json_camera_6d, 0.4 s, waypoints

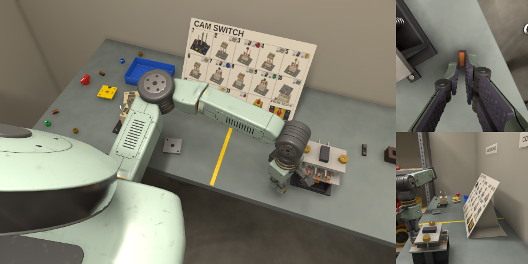R 248 156 945, 9 57 82, -75 58 -32, 10. Base. Camera 885, 2 -59 -80
{"arm": {"position": [0.248, 0.156, 0.945], "rotation": [0.656, 0.586, -0.475, -0.749, 0.580, -0.319], "gripper": 0.010}, "base": [0.000, 0.000, 0.000]}

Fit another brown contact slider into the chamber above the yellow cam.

{"arm": {"position": [0.119, 0.059, 0.931], "rotation": [0.474, 0.684, -0.554, -0.877, 0.420, -0.232], "gripper": 0.009}, "base": [0.000, 0.000, 0.000]}
